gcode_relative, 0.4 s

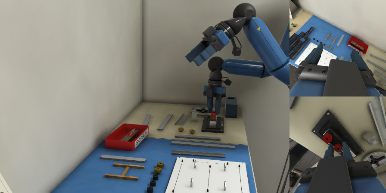R 463 -59 77, 0 0 -100, 89 -45 1, 31. L 480 409 371, 68 33 -66, 44 -90 0, 94. Base. Camera 266 1574 497, 31 -93 -21, -95 -32 0

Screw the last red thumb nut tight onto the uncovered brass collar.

T1 G91 G1 X-0.3 Y-0.2 Z0.1 A-0.1 B0.1 C49.9 S31.0
